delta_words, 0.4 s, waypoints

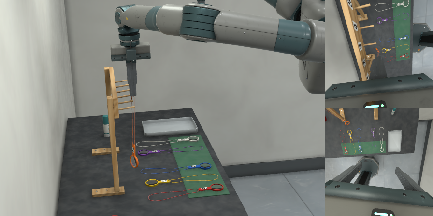R 133 418 2045, 0 100 0, 8 0 100, 128. L -124 572 1742, 0 100 0, 99 0 12, 0. Camera 906, -1 34 94, 100 4 0

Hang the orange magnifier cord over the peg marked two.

R right 0 L left 24 down 12 near 2 tipaway 0
